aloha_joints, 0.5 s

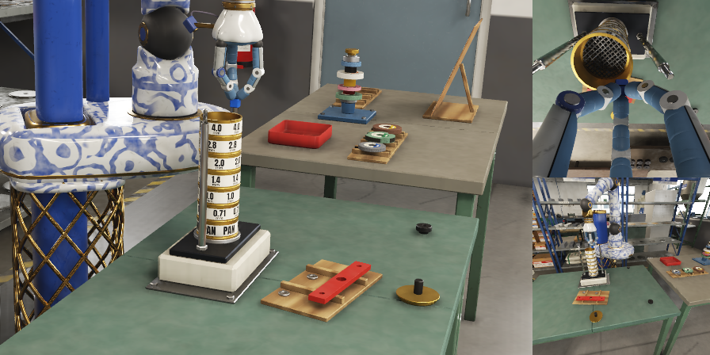R joints 77 -2 -2 127 0 56 -104, 122 -303 1084, 0 0 -100, 91 43 0, 5, tips 0 -9 147, 11 7 147, -9 5 146. Torso joints 590. Base. Camera -350 -1828 1384, 32 91 -28, 95 -32 4
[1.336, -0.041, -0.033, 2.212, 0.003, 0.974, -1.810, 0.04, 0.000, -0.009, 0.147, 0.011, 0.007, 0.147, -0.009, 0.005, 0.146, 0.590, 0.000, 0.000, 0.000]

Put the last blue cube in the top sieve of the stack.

[1.374, -0.022, -0.088, 2.216, -0.005, 0.950, -1.875, 0.00, 0.000, -0.004, 0.144, 0.006, 0.003, 0.144, -0.005, 0.003, 0.144, 0.590, 0.000, 0.000, 0.000]
